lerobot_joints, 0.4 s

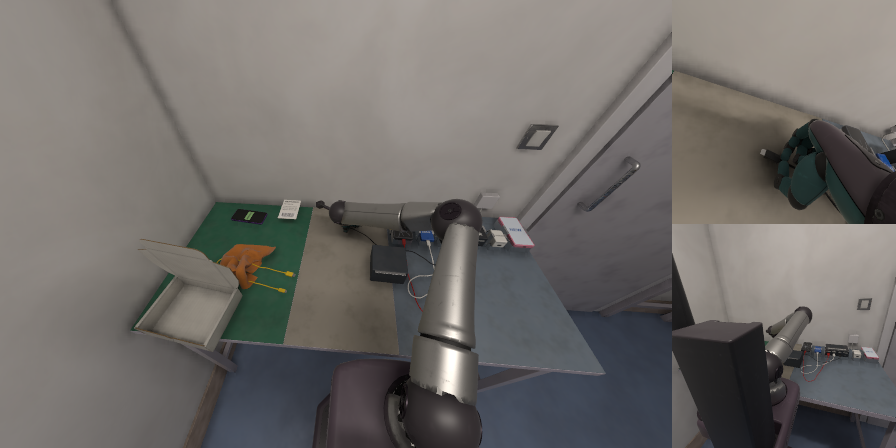R joints 12 71 58 82 74 -64 -76, 667 167 11, 3 2 -100, 90 -44 2, 0, tips 18 37 106, 19 52 107, 6 43 72, -10 40 63, -21 40 57. Torso joints 662. Base. Camera 23 162 728, 68 7 -73, 10 -100 0
{"j1.pos": 11.8, "j2.pos": 70.7, "j3.pos": 57.9, "j4.pos": 81.6, "j5.pos": 73.8, "j6.pos": -64.1, "j7.pos": -76.1, "grip.pos": 0, "thumb_x.pos": 17.7, "thumb_y.pos": 37.4, "thumb_z.pos": 105.9, "index_x.pos": 19.4, "index_y.pos": 52.1, "index_z.pos": 107.2, "middle_x.pos": 6.5, "middle_y.pos": 43.3, "middle_z.pos": 71.6, "ring_x.pos": -9.7, "ring_y.pos": 40.1, "ring_z.pos": 63.5, "little_x.pos": -21.4, "little_y.pos": 39.5, "little_z.pos": 57.1, "t1.pos": 662.3, "forward.pos": 0.0, "left.pos": 0.0, "turn_left.pos": 0.0}

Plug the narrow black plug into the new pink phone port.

{"j1.pos": 19.0, "j2.pos": 61.3, "j3.pos": 63.4, "j4.pos": 86.9, "j5.pos": 82.0, "j6.pos": -71.7, "j7.pos": -75.0, "grip.pos": 0, "thumb_x.pos": 18.7, "thumb_y.pos": 42.4, "thumb_z.pos": 103.9, "index_x.pos": 20.4, "index_y.pos": 47.1, "index_z.pos": 105.2, "middle_x.pos": 6.4, "middle_y.pos": 43.2, "middle_z.pos": 71.4, "ring_x.pos": -9.7, "ring_y.pos": 41.1, "ring_z.pos": 62.5, "little_x.pos": -21.2, "little_y.pos": 39.5, "little_z.pos": 57.6, "t1.pos": 662.2, "forward.pos": 0.2, "left.pos": 0.0, "turn_left.pos": 0.0}
